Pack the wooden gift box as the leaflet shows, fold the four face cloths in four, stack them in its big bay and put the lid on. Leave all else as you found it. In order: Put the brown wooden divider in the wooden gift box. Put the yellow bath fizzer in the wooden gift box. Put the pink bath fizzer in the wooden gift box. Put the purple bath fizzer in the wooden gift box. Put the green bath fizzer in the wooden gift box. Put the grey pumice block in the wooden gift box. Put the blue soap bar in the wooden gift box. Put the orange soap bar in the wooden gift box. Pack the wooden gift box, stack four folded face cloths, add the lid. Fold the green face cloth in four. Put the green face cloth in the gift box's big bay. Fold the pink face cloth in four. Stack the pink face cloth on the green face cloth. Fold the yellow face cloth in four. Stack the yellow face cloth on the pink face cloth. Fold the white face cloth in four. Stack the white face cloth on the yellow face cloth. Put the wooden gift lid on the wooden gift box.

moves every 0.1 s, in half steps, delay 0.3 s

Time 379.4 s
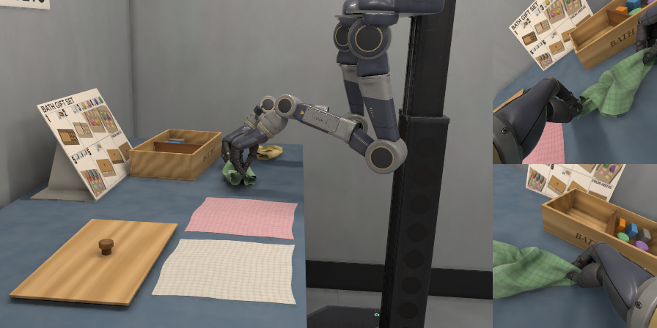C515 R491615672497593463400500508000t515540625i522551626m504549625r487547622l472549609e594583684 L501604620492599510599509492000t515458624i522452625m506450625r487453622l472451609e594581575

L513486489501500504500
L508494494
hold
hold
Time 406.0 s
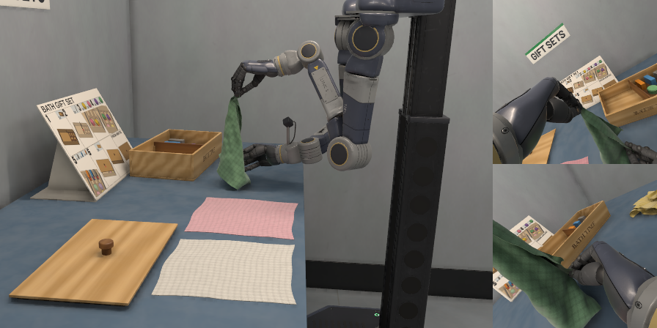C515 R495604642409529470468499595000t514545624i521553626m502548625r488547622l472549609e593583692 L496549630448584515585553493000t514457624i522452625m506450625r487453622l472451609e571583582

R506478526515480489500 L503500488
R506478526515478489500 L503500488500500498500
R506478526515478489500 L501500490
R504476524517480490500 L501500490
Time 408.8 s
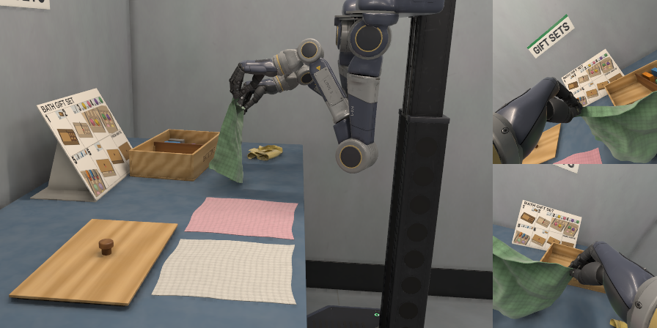C515 R499568665453584472413462532000t514548623i522554627m502550625r488547622l472549609e597576715 L496549616452586515587549493000t514457624i522452625m506450625r487453622l472451609e576583580

hold
hold
hold
hold
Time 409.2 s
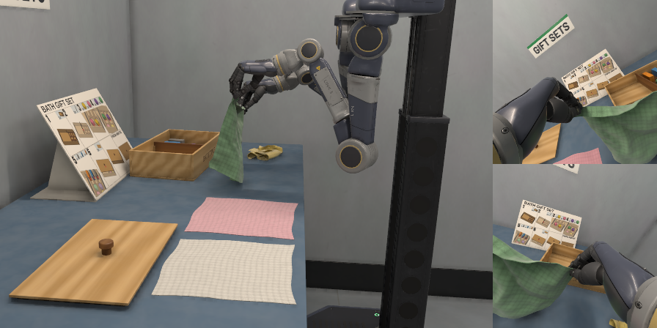C515 R499568665453584473413462532000t514548623i522554627m502550625r488547622l472549609e597576715 L496549616452586515587549493000t514457624i522452625m506450625r487453622l472451609e576583580

hold
hold
hold
hold
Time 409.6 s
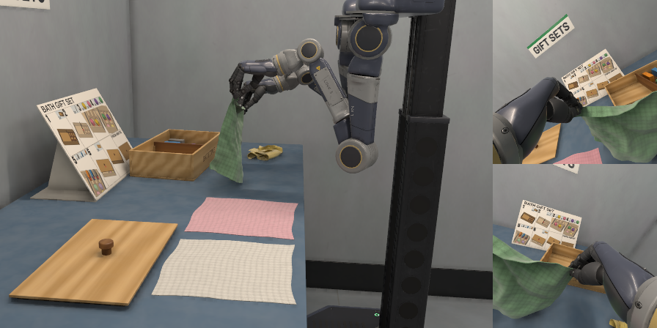C515 R499568665453584473413462532000t514548623i522554627m502550625r488547622l472549609e597576715 L496549616452586515587549493000t514457624i522452625m506450625r487453622l472451609e576583580

hold
hold
hold
hold
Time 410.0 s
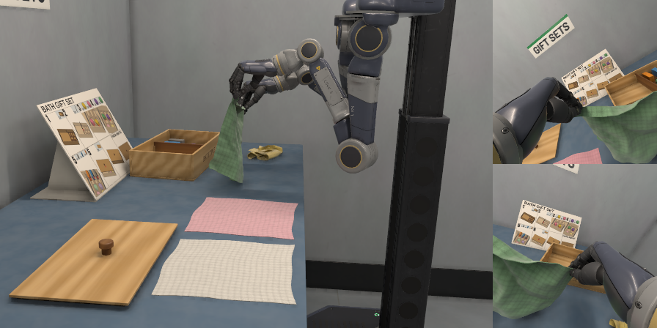C515 R499568665453584473413462532000t514548623i522554627m502550625r488547622l472549609e597576715 L496549616452586515587549493000t514457624i522452625m506450625r487453622l472451609e576583580

hold
hold
hold
hold
hold
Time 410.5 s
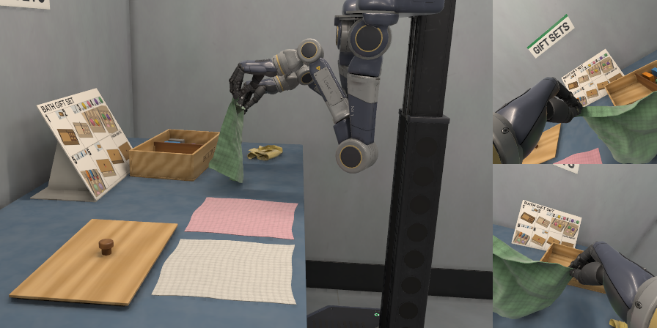C515 R499568665453584473413462532000t514548623i522554627m502550625r488547622l472549609e597576715 L496549616452586515587549493000t514457624i522452625m506450625r487453622l472451609e576583580

hold
hold
hold
R500496500502500499500 L500502498499502498500
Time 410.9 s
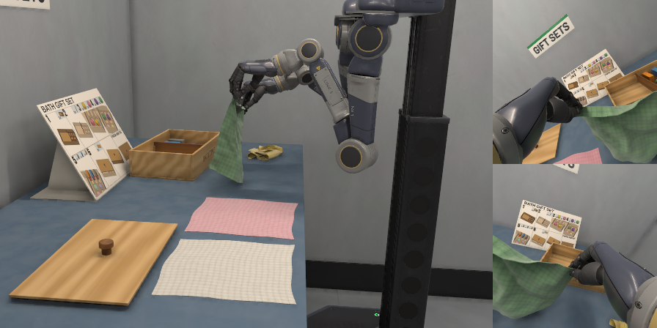C515 R499568665453584473413462532000t514548623i522554627m502550625r488547622l472549609e597576715 L496549616452586515587549493000t514457624i522452625m506450625r487453622l472451609e576583580

R498488501506500500500e496516460 L497502497
R496480501511502499500e493524432 L493502494500500498500
R498476501515504498500e487526412 L494504492501500496500
R498474501517506498500e486522400 L494504490499500496500
R497474503515506498500e487516391 L494502492499500496500
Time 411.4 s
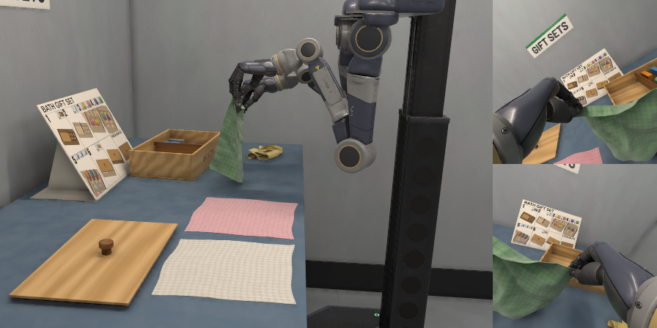C515 R498566665453585474413461531000t514548623i522554627m502550625r488547622l472549609e596578711 L495549616453587514587548492000t514457624i522452625m506450625r487453622l472451609e575583581

R495476503513504497500t505531483e486506393 L491502494499500496500
R496476501513502497500 L491504494499500496500
R496474501513502497500 L494504492
R496474501511502497500 L494502492499500496500
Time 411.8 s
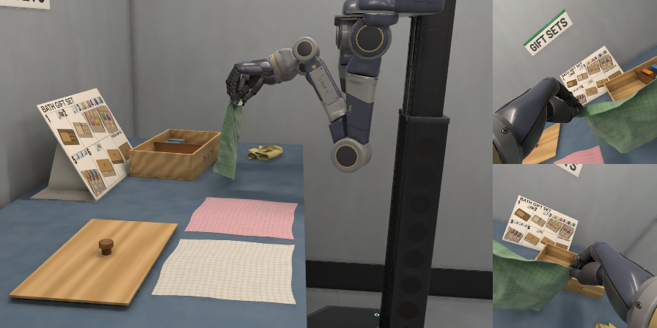C515 R497561666454588486414460530000t514548623i522554627m502550625r488547622l472549609e594583690 L494549614456589514589546492000t514457624i522452625m506450625r487453622l472451609e572583581

R496474501509502496500 L494502492
R494476500509502498500 L493504494501500496500
R496480501508502500500 L493504494
R500486502506500500500 L497502497499500498500
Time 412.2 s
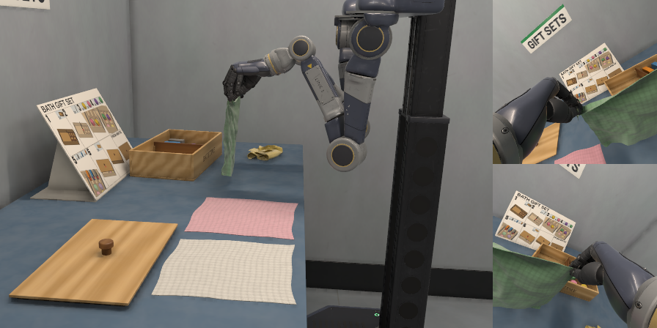C515 R496555667456590495413459528000t514549623i522554627m502550625r488547622l472549609e590581668 L492550613459590514590543492000t514457624i522452625m506450625r487453622l472451609e569582582

R500492500502500499500
hold
hold
hold
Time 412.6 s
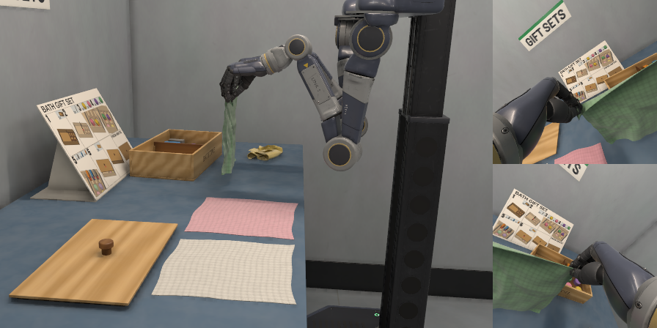C515 R495550667457590500413459526000t514549623i522554627m502550625r488547622l472549609e585578658 L490550611461591514591540492000t514457624i522452625m506450625r487453622l472451609e567582582

hold
hold
hold
hold
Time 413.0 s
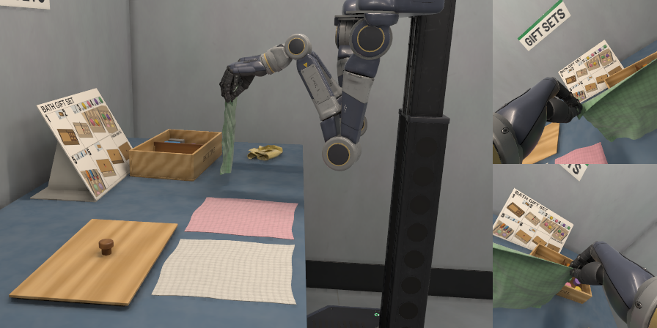C515 R495550667458591501413459526000t515549623i522554627m502550625r488547622l472549609e585577657 L490550611461591514591540492000t514457624i522452625m506450625r487453622l472451609e567582582

hold
hold
hold
hold
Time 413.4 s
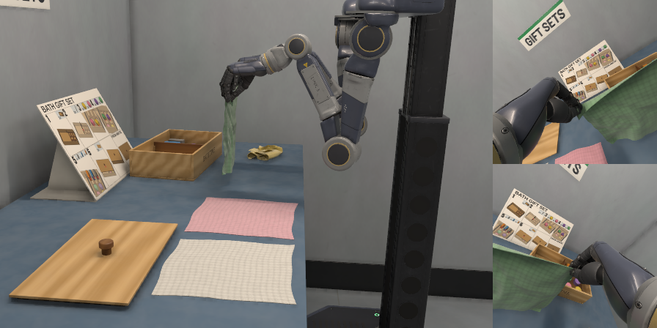C515 R495550667458591500413459526000t515549623i522554627m502550625r488547622l472549609e585577657 L490550611461591514591540492000t514457624i522452625m506450625r487453622l472451609e567582582

hold
hold
hold
hold
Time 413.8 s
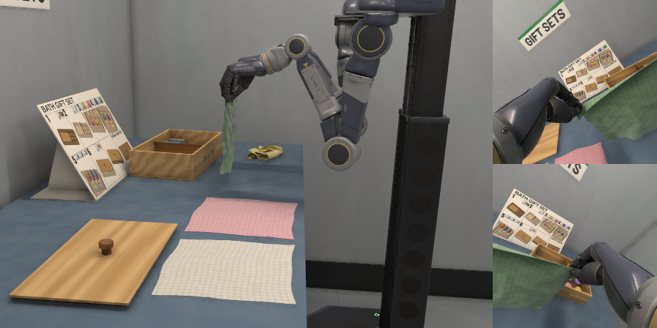C515 R495550667458591500413459526000t515549623i522554627m502550625r488547622l472549609e585577657 L490550611461591514591540492000t514457624i522452625m506450625r487453622l472451609e567582582

hold
hold
hold
hold
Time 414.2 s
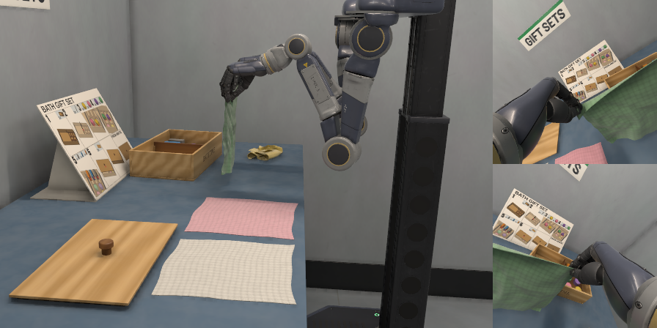C515 R495550667458591500413459526000t515549623i522554627m502550625r488547622l472549609e585577657 L490550611461591514591540492000t514457624i522452625m506450625r487453622l472451609e567582582

hold
hold
hold
hold
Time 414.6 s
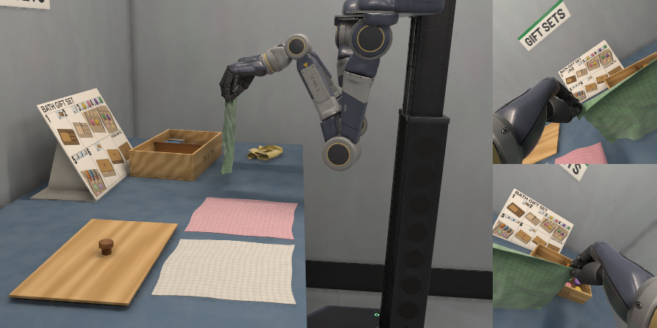C515 R495550667458591500413459526000t515549623i522554627m502550625r488547622l472549609e585577657 L490550611461591514591540492000t514457624i522452625m506450625r487453622l472451609e567582582

hold
R500506500 L500506500
R498512500500500498500 L498512500500500498500
R498518501499500496500 L498518500
R496522501497500495500 L496524499500500498500
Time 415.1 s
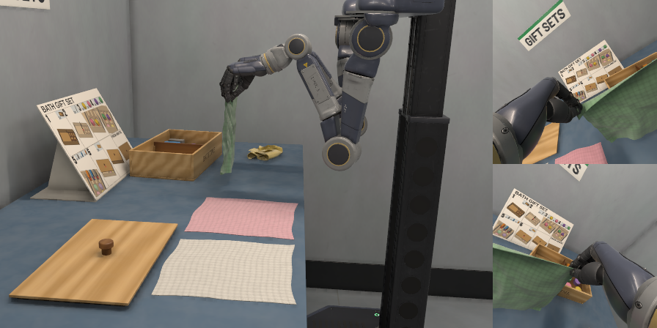C515 R495550667458591500413459526000t515549623i522554627m502550625r488547622l472549609e585577657 L490550611461591514591540492000t514457624i522452625m506450625r487453622l472451609e567582582

R500524500499500496500e508504508 L496526501499500498500
R504526501499500496500 L498526501499500496500
R508526500499500496500 L504526501
R513526499499500496500 L508528500501500496500
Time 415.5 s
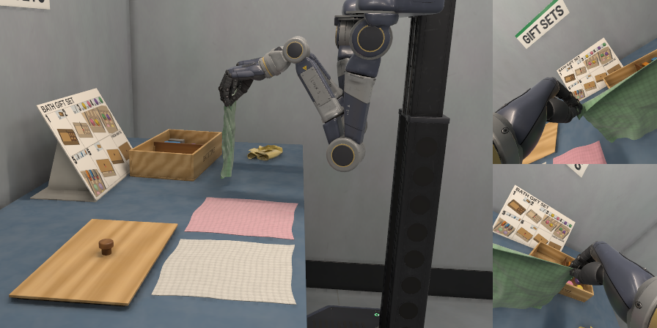C515 R494554667460592500412462527000t515549623i522554627m502550625r488547622l472549609e586578659 L489555611463592514592539492000t514457624i522452625m506450625r487453622l472451609e571583581

R515524498499500496500 L511528499499500496500
R519524499499500496500 L513528497499500496500
R521526499499500496500 L517528498499500496500
R525526500498500493500 L521526499499500496500
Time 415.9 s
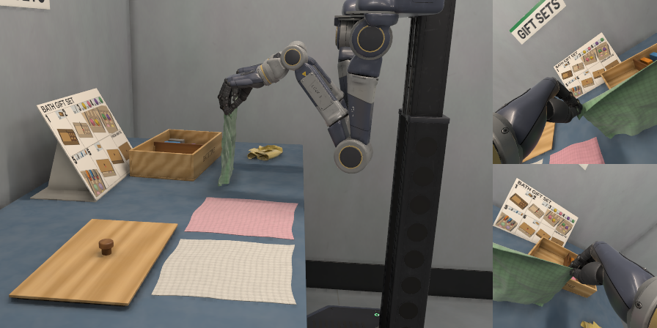C515 R495559667463593499410465527000t515549623i522555627m502550625r488547622l472549609e588580664 L490560611465593514593536492000t514457624i522452625m506450625r487453622l472451609e575583581

R525526500498500493500 L525526500499502496500
R525526498499500496500 L528528497500500494500
R527526499499500496500 L528528497500500494500
R527526499498500493500 L527526499500500494500
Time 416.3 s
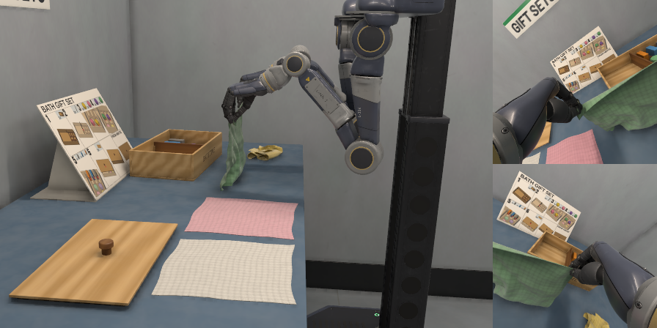C515 R501565667467594498409469527000t515549623i522555627m502550625r488547622l472549609e592583678 L494566611469594513594532491000t514457624i522452625m506450625r487453622l472451609e584583579

R525526498498500493500 L528528497500500494500
R525526498500500494500e509492554 L528528497500500494500
R526526496500500494500e510492548 L528528497500500494500
R527526499498500493500e510490548 L528528497500500494500
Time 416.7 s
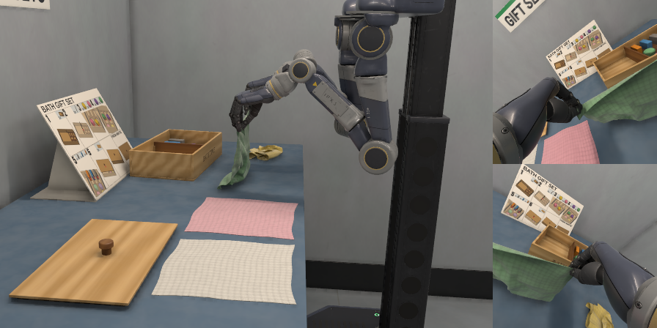C515 R506570666470595497408472528000t515549623i522555627m502550625r488547622l472549609e593583691 L499571611473595513596528491000t514457624i522452625m506450625r487453622l472451609e591582577

R528526497e508488550 L528526497499500496500
R525526498499500496500e507488547 L528526497499500496500
R525526498498500493500 L528528497500500494500
R525526498498500493500 L528528497500500494500
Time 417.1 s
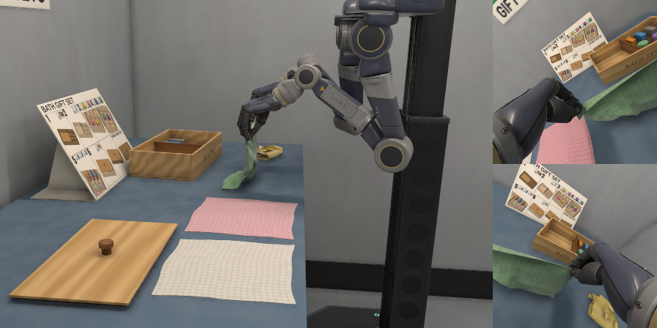C515 R511575666474596496407476528000t515549623i522555627m502550625r488547622l472549609e595581703 L505578610478597513597524491000t514457624i522452625m506450625r487453622l472451609e600580575

R525524498500500494500 L528528497500500494500
R525524498499500496500 L527526499499500496500
R523524498497500495500 L523526498499500496500
R519522499498500493500 L521526497500500494500
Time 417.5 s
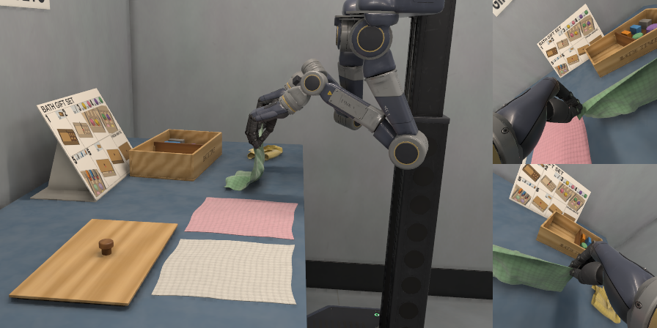C515 R517581665478597494406480528000t515549623i522555627m502550625r488547622l472549609e596577713 L511583609482598512598520491000t514457624i522452625m506450625r487453622l472451609e609576573

R517522498 L521524497500500494500
R519522499499500496500 L521522497500500494500
R519522499500500494500 L519522499499500496500
R519522499500500494500 L519522499499500496500
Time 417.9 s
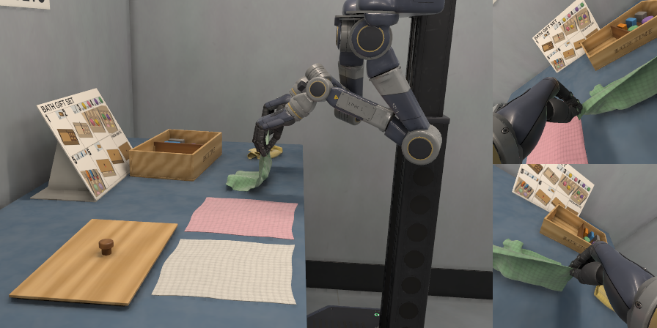C515 R522586665482598493405484529000t515549623i522555627m502550625r488547622l472549609e597575719 L517589609486598512598516491000t514457624i522452625m506450625r487453622l472451609e616573571

R515518500499500496500 L515520498499500496500
R510512501 L511514497
L507508498500500498500
R502502499
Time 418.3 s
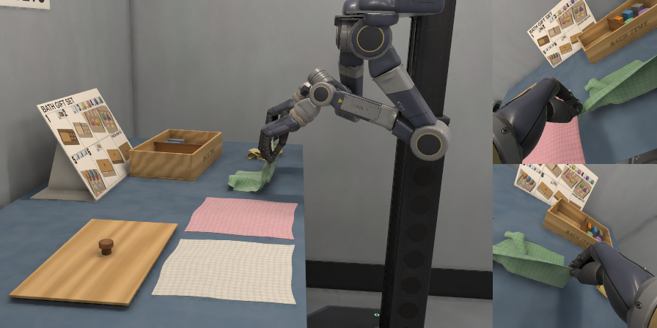C515 R526591665486599493405488529000t515549623i522555627m502550625r488547622l472549609e598572724 L522594608490599511599511491000t514457624i522452625m506450625r487453622l472451609e621569570

R500502498
hold
hold
hold
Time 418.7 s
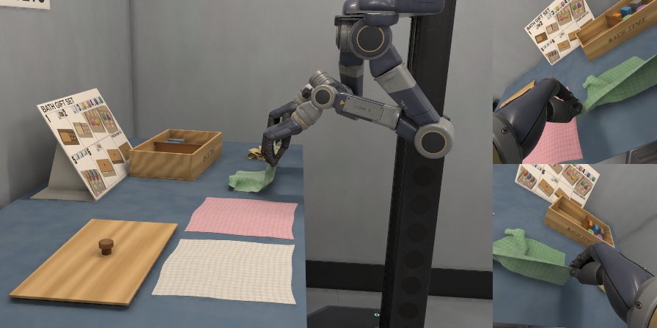C515 R527592665486599492405489529000t515549623i522555627m502550625r488547622l472549609e599571725 L523595608491599511599510491000t514457624i522452625m506450625r487453622l472451609e622568570

R504502499499500498500 L504502501
R510502501 L508504500499500498500
R516504502499500496500 L515504500499500496500
R518506501500500494500 L519506499499500496500
R521508499500500494500e497492514 L521506497500500494500
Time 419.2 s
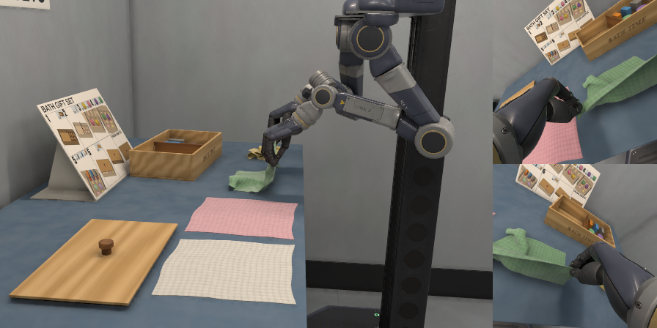C515 R528592665487599491405490529000t515549623i522555627m502550625r488547622l472549609e599571725 L523595608492599511599509491000t514457624i522452625m506450625r487453622l472451609e623568569

R521506499497500495500e497488518 L521506499500500494500
R520506501497500495500 L519506499500500494500
R518508501500500494500 L519508499500500494500
R518510501500500494500 L519510499500500494500
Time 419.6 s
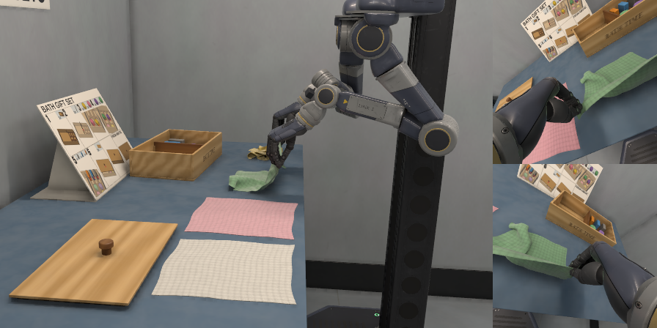C515 R532593665491599491404494529000t515549623i522555627m502550625r488547622l472549609e599570727 L527596608496599511599505491000t514457624i522452625m506450625r487453622l472451609e625566569

R518512501498500493500 L519512499500500494500
R518512501498500493500 L519512499500500494500
R518512501498500493500 L519512499500500494500
R514510502 L515510500499500496500
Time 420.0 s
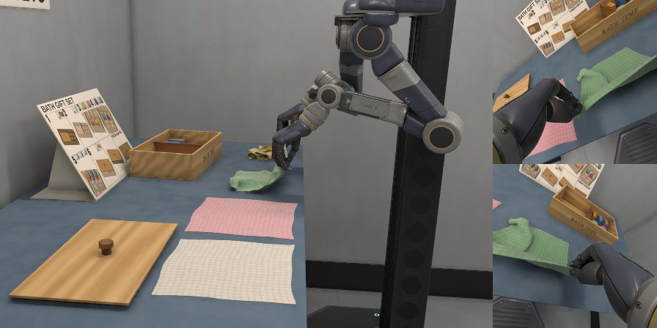C515 R537595665496599489404499529000t515549623i522555627m502551625r488547622l472549609e600567730 L532598608501599510600500491000t514456624i522452625m506450625r487453622l472451609e627564568

R508508500499500496500 L510508501499500496500
R504504501 L504506499
R502502500
hold
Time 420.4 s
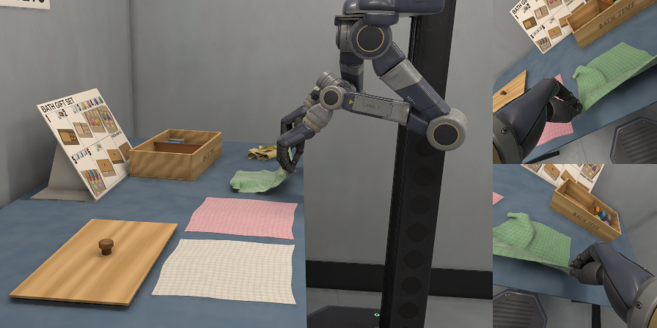C515 R540597665499599488404502529000t515549623i522555627m502551626r488547622l472549609e600566731 L535600608504599510600497491000t514456624i522452625m506450626r487453622l472451609e629562567

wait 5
L498502500
hold
hold
hold
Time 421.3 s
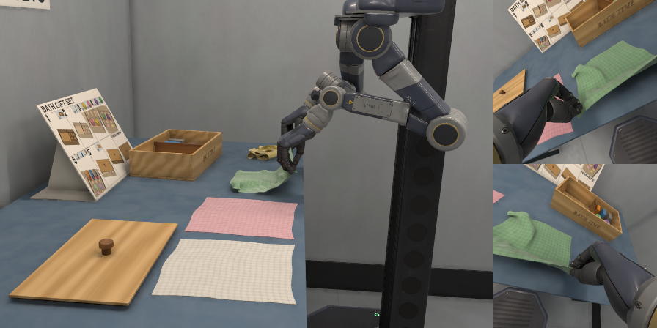C515 R540597665500599488404503529000t515549623i522555627m502551626r488547622l472549609e601566731 L536600608505599510600496491000t514456624i522452625m506450626r487453622l472451609e629563568

R494500500 L496502499
R487500503 L489500501
R479498503 L481500501
R473498501 L475498502
R470498503 L473498501
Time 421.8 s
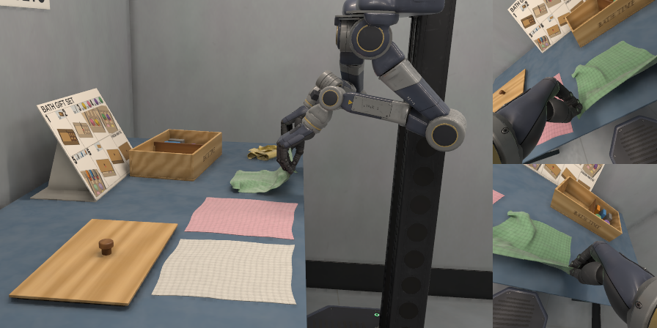C515 R540597665500599488404503529000t515549623i522555627m502551626r488547622l472549609e601566731 L535600608505599510600496491000t514456624i522452625m506450626r487453622l472451609e628563568

R470498503e519522459 L475500502
R470498503e534530439 L475500502
R470498503e532530430 L473498501
R470502503500500500500e530528423 L475500502
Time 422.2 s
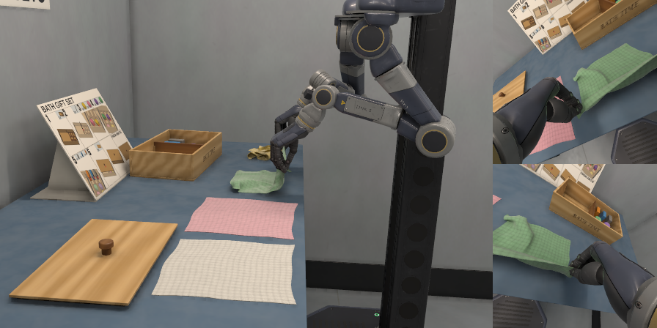C515 R534596665500599488404504529000t515549623i522555627m502551626r488547622l472549609e601569727 L530599608505599510600496491000t514456624i522452625m506450626r487453622l472451609e622568570

R470506503499500498500e526524416 L475504502500500498500
R472506503499500498500e517520418 L475506502
R472506503499500498500e507514423 L477506502499500498500
R474506504e501512432 L479506503499500498500
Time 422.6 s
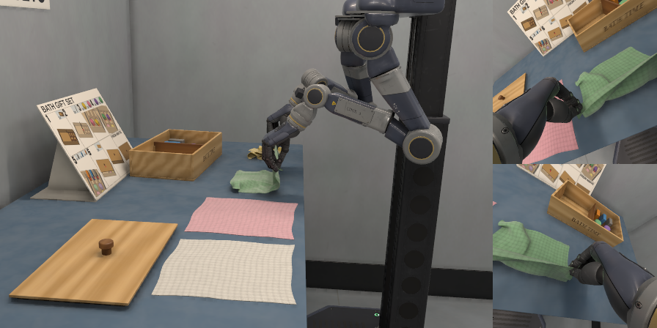C515 R527596666500599488404504529000t515549623i522555627m502551626r488547622l472549609e608576712 L524599609505599510600496491000t514456624i522452625m506450626r487453622l472451609e615573572

R476506504500500498500e494508441 L481506503500500498500
R478506505499500498500e491506446 L481506501500500498500
R478506505499502498500e488506451 L481506501499500498500
R478508505499502498500e485504455 L481506501
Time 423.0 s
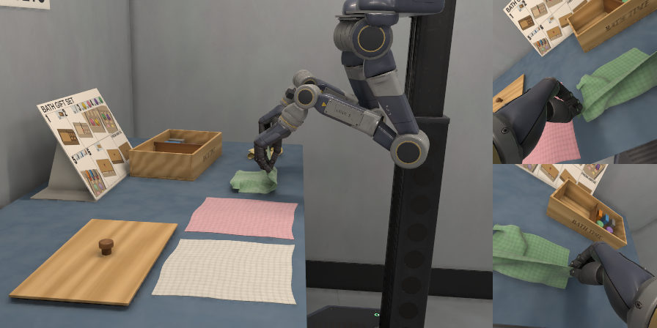C515 R521597666502599487404506528000t515549623i522555627m502551626r488547622l472549609e610579695 L519600609507599509599494491000t514456624i522452625m506450626r487453622l472451609e608577574

R478510505499500496500e484502459 L479508503500500498500
R479514503e484502459 L479510503501500496500
R479516503499502498500e488500460 L481512501499500496500
R481518503499502496500e485500463 L483514502499500496500
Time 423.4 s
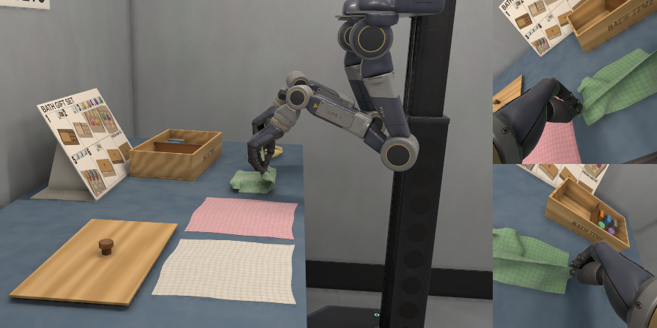C515 R516598667504599486405508529000t515549623i522555627m502551626r488547622l472549609e607581684 L514601610509599509599492491000t514456624i522452625m506450626r487453622l472451609e602579576

R481520503499500496500e484498465 L483516502501500496500
R481520503499500498500e486498467 L483518502501500496500
R481518503499500498500e485498471 L483518502499500496500t505467482
R483518504497500497500e482498475 L485518502499500496500m499511494
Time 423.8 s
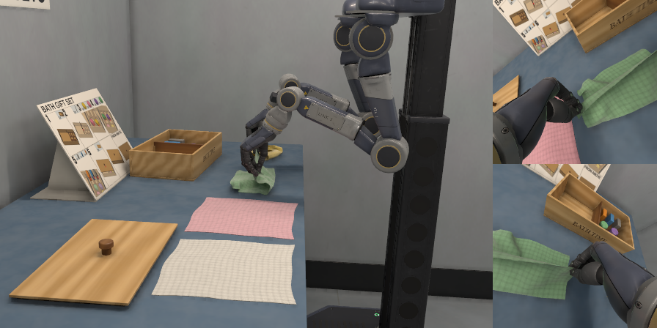C515 R512602667508599486405511529000t515549623i522555627m502551626r488547622l472549609e603581675 L510604610512599509599489491000t514456624i522452625m506450626r487453622l472451609e596581577

R483518504497502497500e483498479 L487516503
R487518503499502498500e486498484 L487516501499500498500
R491518502500500498500e491498487 L490516499499500496500
R493518502499500496500e492498490 L494516500
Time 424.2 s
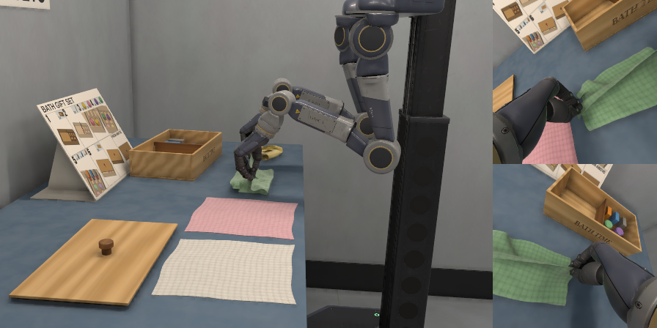C515 R508606668511598485405515528000t515549623i522555627m502551626r488547622l472549609e600580669 L506607611515598509599485491000t514456624i522452625m505449626r487453622l472451609e592582578

R495518503e492498490 L496516501500500498500
R496518501499500498500e496498491 L496516501499500496500
R496518501e494498490 L496516499
R496518501499500498500e494498492 L496516499500500498500
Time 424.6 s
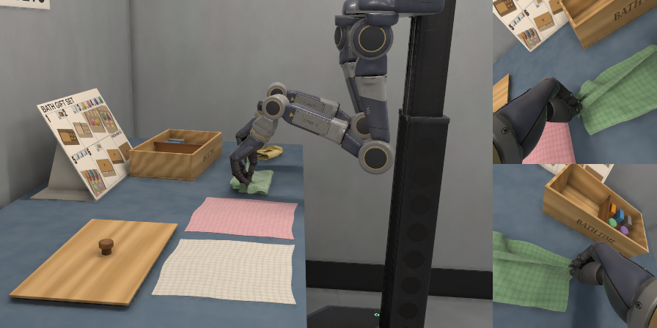C515 R505609668513598484406517528000t515549623i522555627m502551626r488547622l472549609e597580666 L504611611518598509598483491000t513455624i522452625m502449626r487453622l472451609e589582578

R498516501499500496500e493500494 L498514500500500498500
R498512501e495500495 L498510501499500498500
R500508502 L498508500
L500504500m503512494
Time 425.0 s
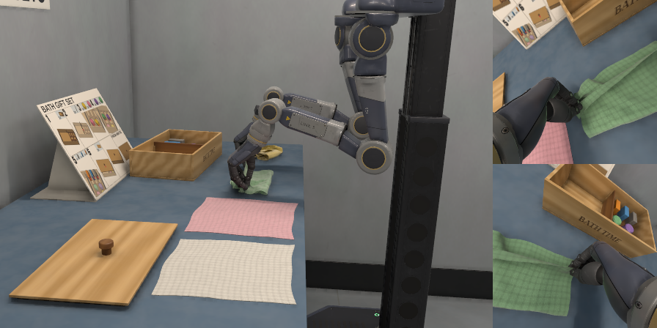C515 R504613668515597483406519528000t515549623i522555627m502551626r488547622l472549609e596580664 L503614611520598509598480491000t513455624i522452625m502449626r487453622l472451609e588582579

hold
hold
hold
hold
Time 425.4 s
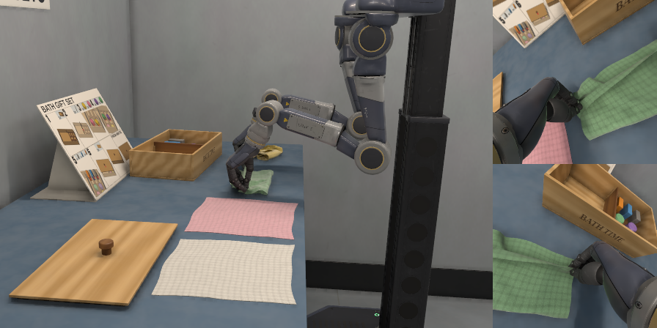C515 R503615668516597483406521528000t515549623i522555627m502551626r488547622l472549609e595580664 L502615611522597508597479491000t514454623i522452625m504449626r487453622l472451609e587583579

hold
hold
hold
L504502501
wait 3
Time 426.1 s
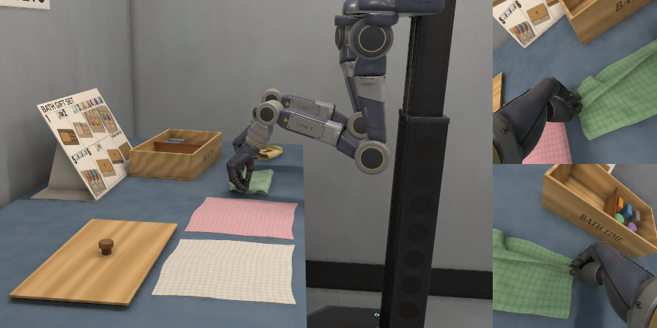C515 R503615669516597483406521528000t515549623i522555627m502551626r488547622l472549609e595580664 L502615611522597508597479491000t516455624i522451625m508448627r487453622l472451609e587583579

Rt504525486i497478490m503492495r500502500l500502500 L500500500t503472485i496517492m497512494r500498500l499498501
R500500500t502506496i498493496m502502498r499511501l499509501 Lt501491495i498503498m496500498r499489501l498491502
Rt501482501i499509500m501513500r499520500l499520501 Lt500514500i499486500m496487498r499478502l499482501
Rt500474502i499514499m501518501r500521500l500519500 L500502500t500522501i499484500m497483499r499479500l500480500
Rt500471502i499514498m501517500l501511499 Lt500525502i499479500m499483499r501486499l501488499
Rt500484501i500509499m501509500l501507499 Lt500514501i499487500m500491500l501493499
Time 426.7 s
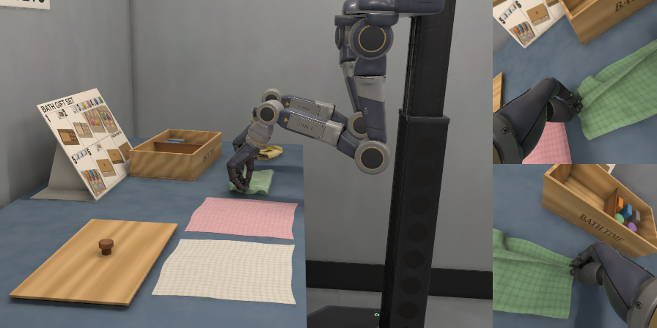C515 R503615669516597483406521528000t515550623i522556627m503552626r487550622l472552610e595580664 L502615611522597508597479491000t515455624i523451625m507448627r487450622l471448610e587583579

Rt500495500i500503499 Lt500504500i499494500m500497500l501497499
Rt500501500 Lt500499500
Ri500499500m500499500 Li500501500m500501500
hold
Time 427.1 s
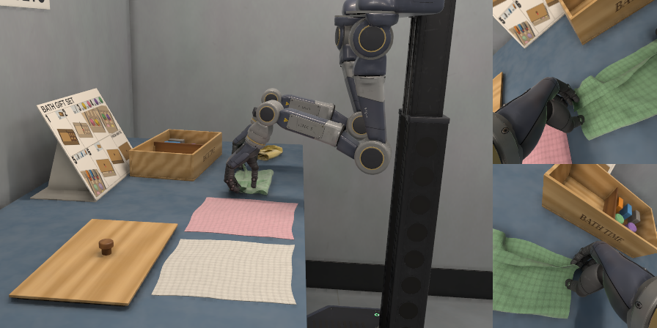C515 R503615669516597483406521528034t515522624i521571625m504571625r487570622l472570610e595580664 L502615611522597508597479491033t515478625i521430625m504429625r487429622l472430610e587583579

R500502500
L500500500
R498500500 L498500500
L498500500
